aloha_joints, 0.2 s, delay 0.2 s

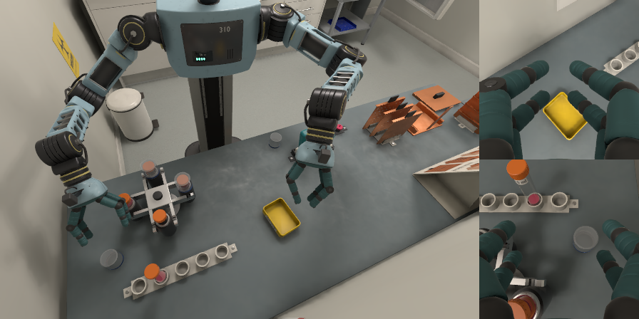R joints 24 50 -8 96 -120 66 -91, 611 -364 947, 68 23 -70, 23 -97 -9, 85, tips 19 -51 131, 19 51 131, -19 51 131, -19 -51 131. L joints 80 39 -69 87 -116 61 -67, 671 127 1046, 65 -30 -70, -43 -91 0, 19, tips 19 18 131, 19 -18 131, -19 -18 131, -19 18 131. Torso joints 671. Base. Camera 861 -94 1541, -55 15 -82, 22 98 4
[1.399, 0.679, -1.207, 1.527, -2.022, 1.067, -1.166, 0.17, 0.019, 0.018, 0.131, 0.019, -0.018, 0.131, -0.019, -0.018, 0.131, -0.019, 0.018, 0.131, 0.423, 0.879, -0.147, 1.671, -2.089, 1.144, -1.586, 0.76, 0.019, -0.051, 0.131, 0.019, 0.051, 0.131, -0.019, 0.051, 0.131, -0.019, -0.051, 0.131, 0.671, 0.000, 0.000, 0.000]

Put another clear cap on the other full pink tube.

[1.399, 0.680, -1.206, 1.527, -2.022, 1.067, -1.166, 0.17, 0.019, 0.018, 0.131, 0.019, -0.018, 0.131, -0.019, -0.018, 0.131, -0.019, 0.017, 0.131, 0.580, 0.744, -0.325, 1.442, -2.421, 1.048, -1.431, 0.76, 0.019, -0.051, 0.131, 0.019, 0.050, 0.131, -0.019, 0.050, 0.131, -0.019, -0.050, 0.131, 0.671, 0.000, 0.000, 0.000]
